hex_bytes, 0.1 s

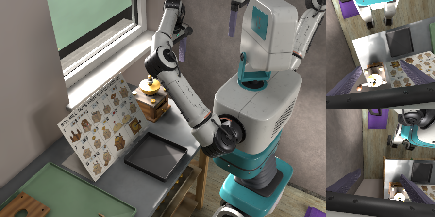R 331 725 1389, 0 100 0, -62 0 -78, 128. L 40 827 1245, 0 100 0, -62 0 -79, 128. Base. Camera 1215, 0 65 76, 100 0 0

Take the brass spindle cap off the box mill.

8008008008008008000008008008008008008000008207FE85E
